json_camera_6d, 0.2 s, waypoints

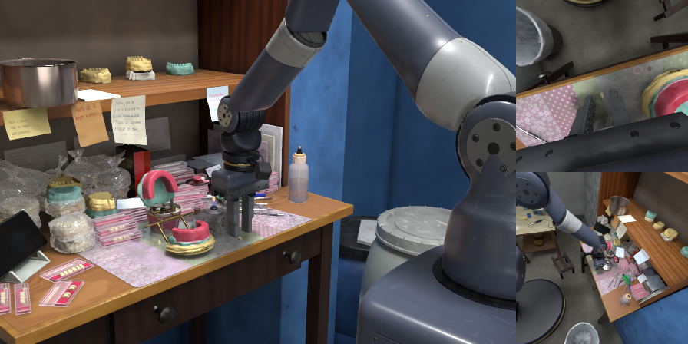R -34 108 1141, -1 96 28, -69 19 -70, 24. Camera 444, 1 -96 -28
{"arm": {"position": [-0.034, 0.108, 1.141], "rotation": [0.728, 0.201, -0.656, -0.686, 0.195, -0.701], "gripper": 0.024}}

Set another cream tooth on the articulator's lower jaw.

{"arm": {"position": [-0.034, 0.110, 1.142], "rotation": [0.728, 0.200, -0.656, -0.686, 0.196, -0.701], "gripper": 0.021}}
